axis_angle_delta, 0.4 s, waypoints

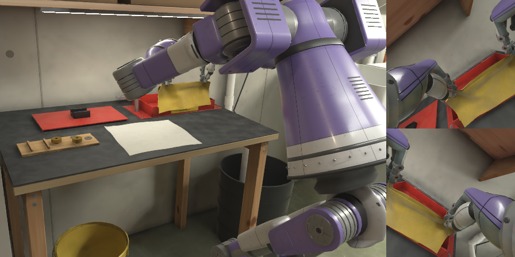R 623 -123 134, 34 2 -94, 94 5 34, 0, tips 16 35 125, 23 47 125, 8 48 126, -10 43 56. L 620 52 134, 34 -1 -94, -94 4 -34, 0, tips 15 -39 125, 24 -51 126, 4 -50 125, -10 -43 55. Base. Camera -546 722 433, 77 -54 -34, -55 -83 7

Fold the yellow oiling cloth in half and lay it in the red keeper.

right position: 5.3 0.1 -2.1; rotation: 0.11 -0.99 0.00 2.1; thumb: 0.1 2.4 -1.0; index: -0.3 -1.0 -0.4; middle: -0.3 -1.0 -0.6; ring: 0.0 -0.1 0.1
left position: 5.3 0.1 -2.1; rotation: -0.03 -1.00 0.00 2.5; thumb: 0.2 -2.4 -1.0; index: -0.4 1.2 -0.4; middle: 0.1 1.0 -0.6; ring: 0.0 0.0 0.0
base: -0.1 0.0 0.0
